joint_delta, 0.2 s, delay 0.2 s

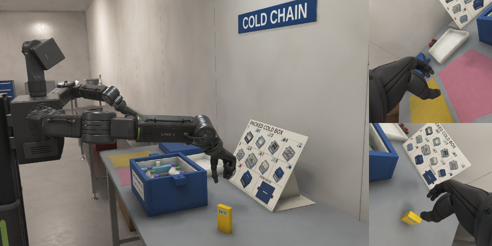R joints 102 65 -110 62 121 -52 -38, 593 -480 179, 0 1 -100, 91 41 0, 38, tips 13 14 105, 20 65 105, 6 65 106, -8 34 55, -18 33 50. L joints 126 73 -122 131 67 -66 63, 462 266 223, 0 0 -100, -100 0 0, 39, tips 12 -14 105, 20 -65 105, 5 -66 105, -8 -34 55, -18 -33 50. Torso joints 724. Base. Camera 129 -1454 563, 33 93 -18, 94 -34 -4

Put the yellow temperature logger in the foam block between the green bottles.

R414480531427552523410501t500500500i500500500m500500500r500500499l500500500 L500500500500500500500499t500500500i500500500m500500500l500500500 B500500500
